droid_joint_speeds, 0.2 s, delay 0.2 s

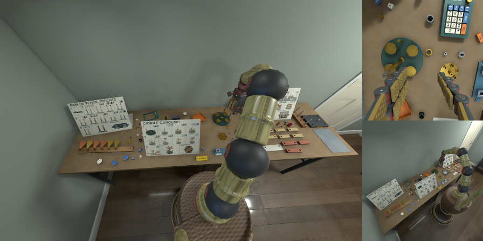R joints 44 24 25 73 0 56 58, 513 -463 230, 0 -1 -100, -98 20 -1, 56. Torso joints 273. Base. Camera 48 157 938, 57 -22 -79, -36 -93 0

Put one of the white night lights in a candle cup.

[-0.08, -0.64, 0.26, 0.75, 0.01, -0.37, -0.23, 0.57, 0.000, 0.000, 0.000, 0.00]
